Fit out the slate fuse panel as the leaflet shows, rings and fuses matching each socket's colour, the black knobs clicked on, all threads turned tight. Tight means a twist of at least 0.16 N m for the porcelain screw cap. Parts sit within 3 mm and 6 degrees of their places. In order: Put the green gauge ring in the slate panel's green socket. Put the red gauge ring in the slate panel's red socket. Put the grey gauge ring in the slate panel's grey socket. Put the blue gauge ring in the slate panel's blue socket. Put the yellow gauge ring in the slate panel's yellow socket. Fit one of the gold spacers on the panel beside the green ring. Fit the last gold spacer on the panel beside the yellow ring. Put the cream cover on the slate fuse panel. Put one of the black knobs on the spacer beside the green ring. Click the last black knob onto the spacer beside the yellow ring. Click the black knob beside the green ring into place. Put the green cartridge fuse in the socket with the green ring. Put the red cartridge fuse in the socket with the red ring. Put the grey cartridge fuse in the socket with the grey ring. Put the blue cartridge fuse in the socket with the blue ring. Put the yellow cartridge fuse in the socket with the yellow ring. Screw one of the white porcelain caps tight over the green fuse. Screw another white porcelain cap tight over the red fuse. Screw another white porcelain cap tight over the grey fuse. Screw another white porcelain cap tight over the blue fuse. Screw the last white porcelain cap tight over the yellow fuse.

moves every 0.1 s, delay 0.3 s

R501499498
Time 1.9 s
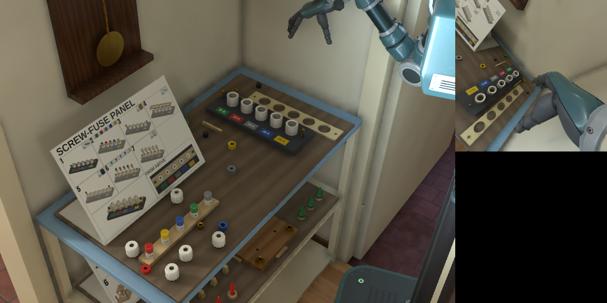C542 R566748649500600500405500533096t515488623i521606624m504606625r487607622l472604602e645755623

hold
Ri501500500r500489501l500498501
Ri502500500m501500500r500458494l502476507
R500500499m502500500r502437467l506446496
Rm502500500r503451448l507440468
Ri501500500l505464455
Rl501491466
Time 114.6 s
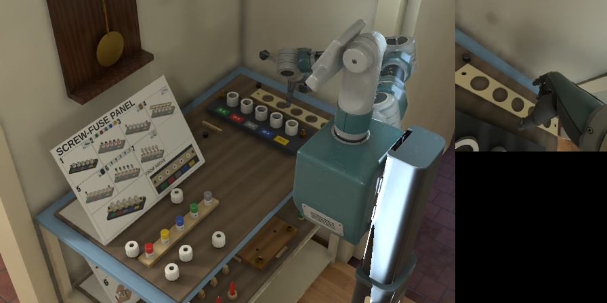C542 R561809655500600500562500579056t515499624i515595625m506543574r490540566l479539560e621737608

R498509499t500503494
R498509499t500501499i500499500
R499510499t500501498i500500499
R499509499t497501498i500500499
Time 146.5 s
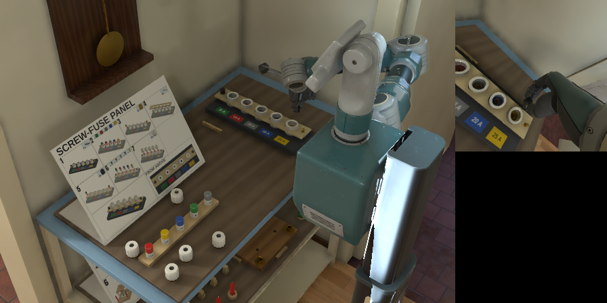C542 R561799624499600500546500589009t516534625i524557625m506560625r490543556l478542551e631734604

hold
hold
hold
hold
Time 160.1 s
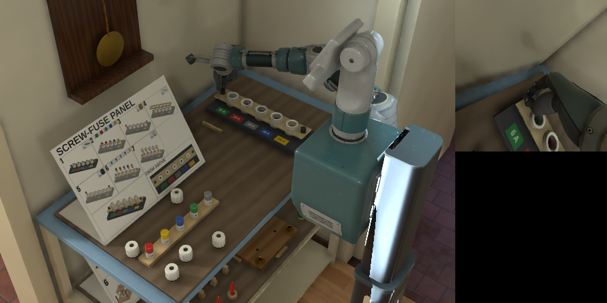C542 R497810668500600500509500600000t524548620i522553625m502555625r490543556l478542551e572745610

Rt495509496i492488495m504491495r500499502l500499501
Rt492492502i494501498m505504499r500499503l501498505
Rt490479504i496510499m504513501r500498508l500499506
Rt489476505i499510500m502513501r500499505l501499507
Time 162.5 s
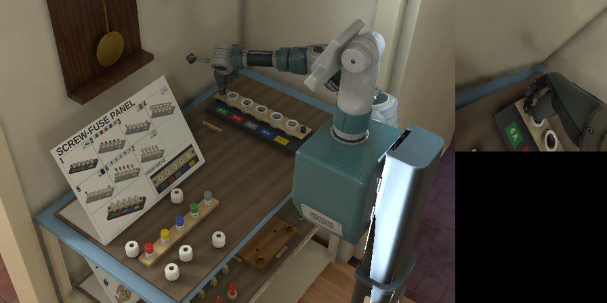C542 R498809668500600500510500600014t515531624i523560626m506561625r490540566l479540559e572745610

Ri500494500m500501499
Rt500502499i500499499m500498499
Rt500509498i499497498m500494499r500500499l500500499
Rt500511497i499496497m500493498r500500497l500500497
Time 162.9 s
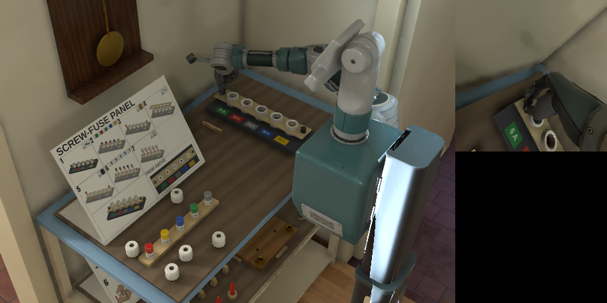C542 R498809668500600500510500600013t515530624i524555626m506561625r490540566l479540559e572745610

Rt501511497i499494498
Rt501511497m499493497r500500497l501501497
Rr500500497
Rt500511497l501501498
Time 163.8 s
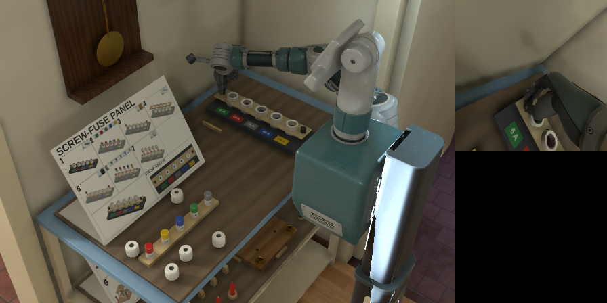C542 R498809668500600500510500600009t516533624i524555625m506559625r490540560l479540554e572745610

R501496498m500492497r500501498l500501498
R500495498t500512496m500491496
Rt500514496i498493498r500501499
Rt500515495i498493497m500490495r499501499
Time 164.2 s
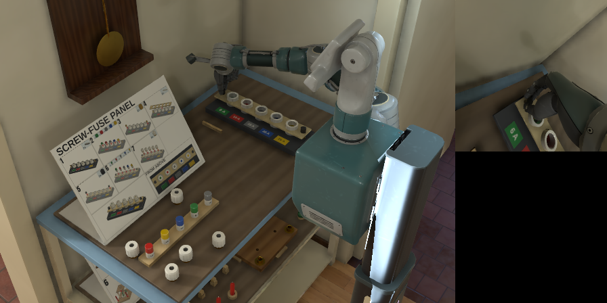C542 R498809668500600500510500600009t516533624i524555625m506559625r490541558l479541552e572745610

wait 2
R501497498r500501500
R501499498t500511496i499495498m499492496
Rt500504499i500498499m500497499r500500499
Rt500499500i500501500m500501500r500499500
Rt500499500i500501500m500501500
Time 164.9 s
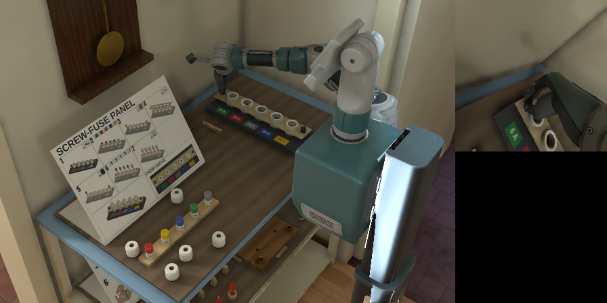C542 R498809668500600500510500600009t516533624i524555625m506559625r490543556l478542551e573745610

Rt500498500i499502500m500502500
Rt500498500i500502500m500502500
Rt500495500i500507500m500506500r500500501l500499501
Ri500511499m500506499r500499502l500499503
Rt499498500i500508500m500504499r500499506
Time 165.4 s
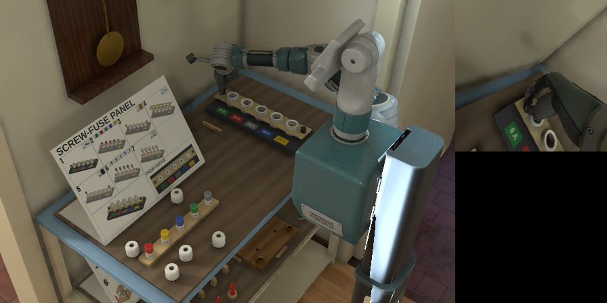C542 R498809667500600500510500600015t516530624i524558625m506562626r490542556l478542551e573745610

Rt499499500r500499504l501499506
Rl501499504
Rr500498503l500500503
Rl500500502
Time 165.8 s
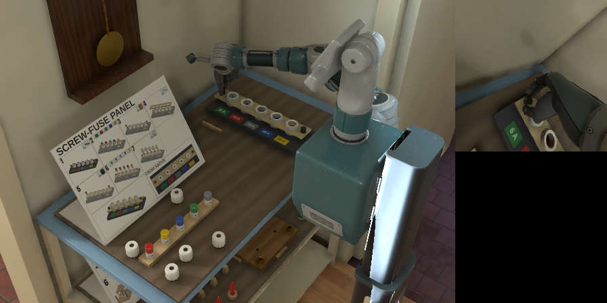C542 R498809667500600500510500600026t515526624i524568625m506568625r490541561l478540556e572745610

Rr500500502
Rr500500502
Rl501500501
R500494499r500501502
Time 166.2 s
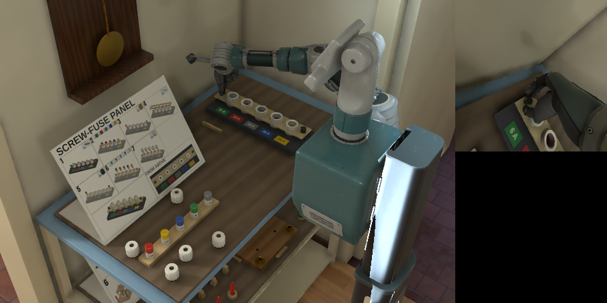C542 R498809667500600500510500600027t515526624i524568625m506568625r490539565l478540559e572745610

R500484499l500499501e501491501
R499476490500497500500e506486504
R499475475500492500500
R498480459500487500500t500499500i500501500
R497486448500484500500m500501500l501500500
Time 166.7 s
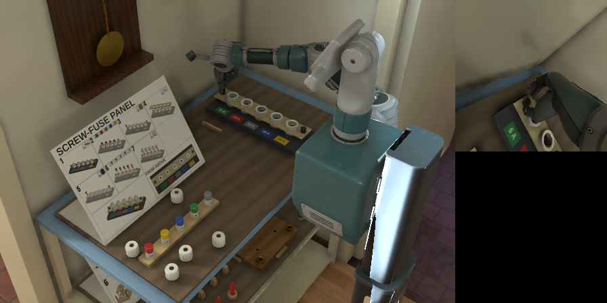C542 R498804667500600500508500600027t515526624i524568625m506568625r490540566l478539560e574742611

R495493441500483500500t500499500
R495498439500484500500
R495499439500485500500t500499500i500501500m500501500e509499501
R495500439499486499500
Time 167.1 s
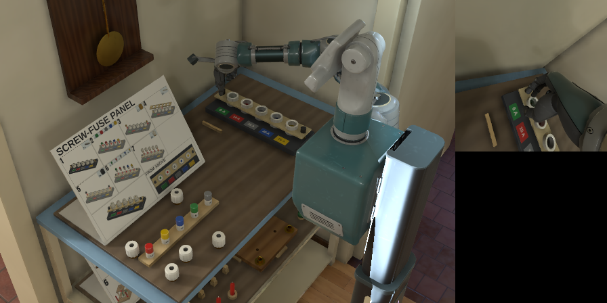C542 R497798648500600500489500599028t515525624i524568625m506569625r490540566l479539560e583739612

R494500439499487499500t500499500i500501500m500501500
R494501439499487500500
R494500439500488500500t500499500i500501500m500501500
R494500440500488500500e487502498
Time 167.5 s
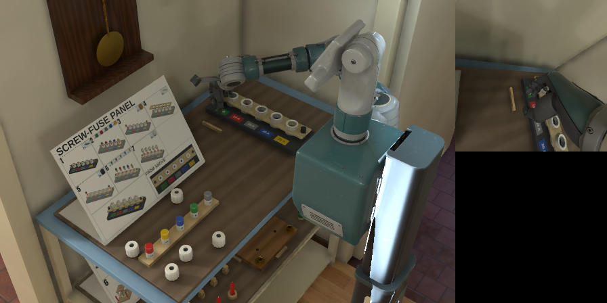C542 R494798621500600500467500595030t515524624i524569625m506570625r490540566l479539560e585740613

R493501440500489499500t500498500i500501500m500501500
R492500440499489500500
R492501439499489500500i500501500m500501500
R491500440500489500500e471505493
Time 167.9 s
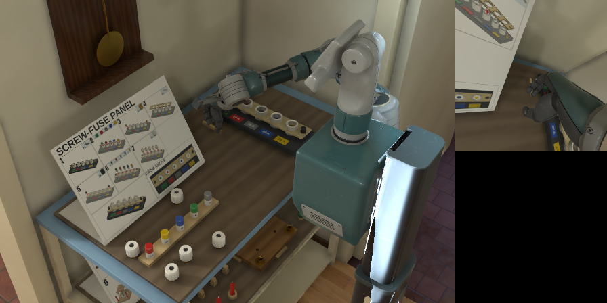C542 R492798598500600501453499588033t515523624i524570625m507571625r490540566l479539560e581741612

R490500441500489499500e467505491
R489499441500489499500e465506489
R489501440499489500500e464507486
R488501441500489500500e462507483
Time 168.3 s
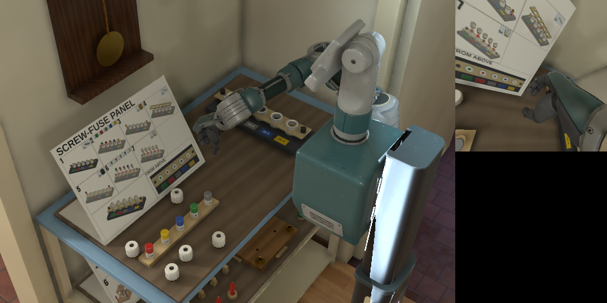C542 R488799574500600500440500580034t515522624i524571625m507571625r490540566l479539560e569744609

R487504442500489500500e460507479
R486507442500488500500
R487511450500489500500
R490516463500492500500
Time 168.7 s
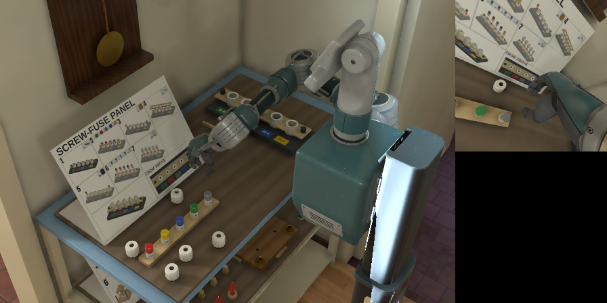C542 R484799553500600500430500571034t515522624i524571625m507571625r490540566l479539560e553747602

R494516478500496500500
hold
R500502497
hold
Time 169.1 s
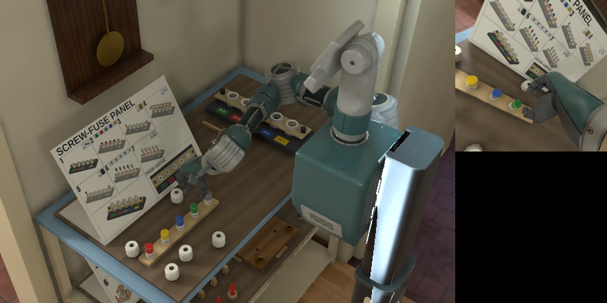C542 R480805537500600500422500562034t515522624i524571625m507571625r490540566l479539560e543752594

hold
R500500499500499500500
hold
R500499499500500500500
hold
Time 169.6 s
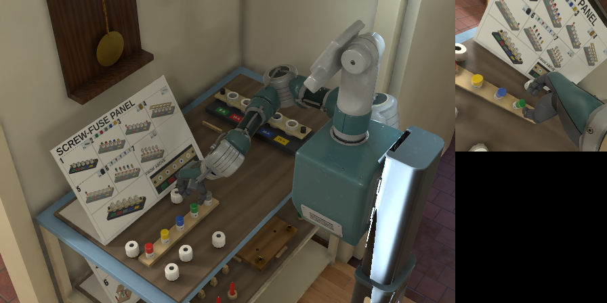C542 R480805537500600500422500562034t515522624i524571625m507571625r490540566l479539560e543752594

hold
hold
R501507496
R502514493
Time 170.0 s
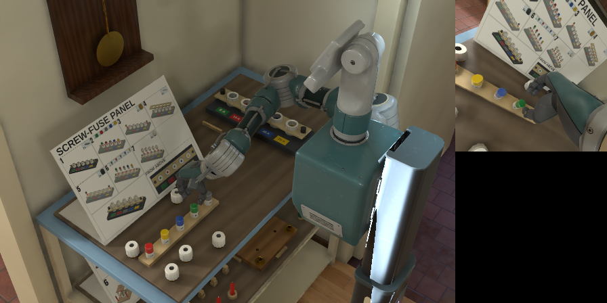C542 R480805537500600500422500562034t515522624i524571625m507571625r490540566l479539560e543752594

R502519494e499508496
R500517497e500505498
R500512499
hold
hold
